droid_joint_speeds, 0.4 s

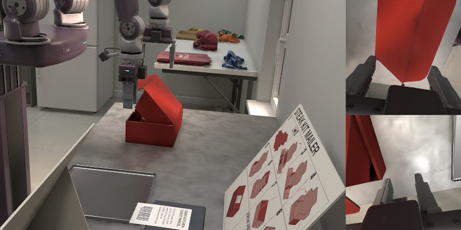R joints 3 28 23 115 1 13 -1, 381 -207 162, 1 0 -100, -4 -100 0, 40. L joints -26 16 40 81 -1 43 -65, 426 11 244, 1 1 -100, -100 3 -1, 94. Torso joints 806. Base. Camera 611 -1359 526, -8 94 -32, 99 11 6

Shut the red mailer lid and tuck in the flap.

[0.00, 0.00, 0.00, 0.00, 0.00, 0.00, 0.00, 0.57, -0.12, 0.08, -0.04, -0.08, 0.00, 0.05, 0.11, 0.00, 0.000, 0.000, 0.000, 0.000]
